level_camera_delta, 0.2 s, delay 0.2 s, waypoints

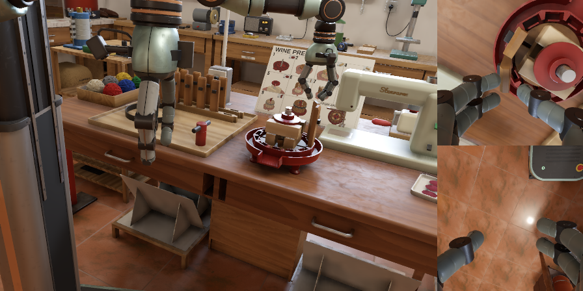R -72 191 425, -1 100 -9, 1 9 100, 54, tips 0 -36 145, 12 35 146, -12 35 146. L 305 258 997, 4 100 -1, -100 4 -4, 16, tips 0 16 145, 12 -18 146, -12 -17 146. Base. Camera 470, 3 41 91, 100 -8 0

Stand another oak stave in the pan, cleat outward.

R500500501500500500501t500500501i500500500m500500500 L430492577500551502516t500509500i500493500m500493500 B500500500
